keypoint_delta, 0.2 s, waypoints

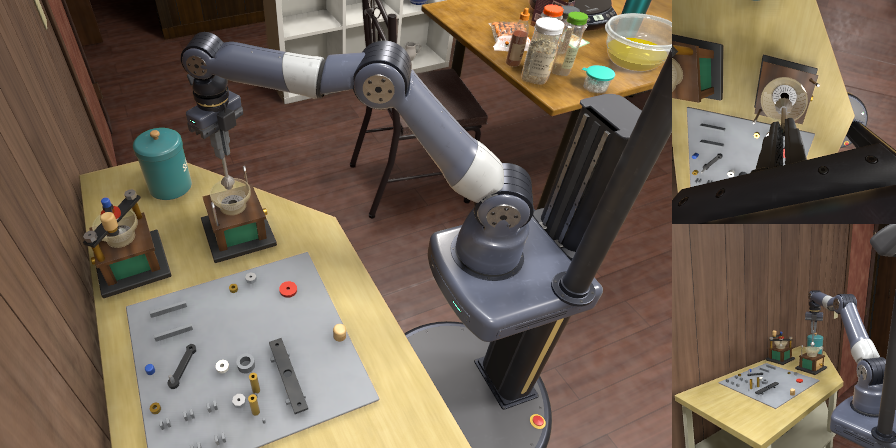R -253 715 930, -1 100 1, 62 0 79, 6. Base. Camera 977, 0 71 70, 100 1 0

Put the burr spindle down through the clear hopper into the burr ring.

R501513500503500505496500495 B500500500
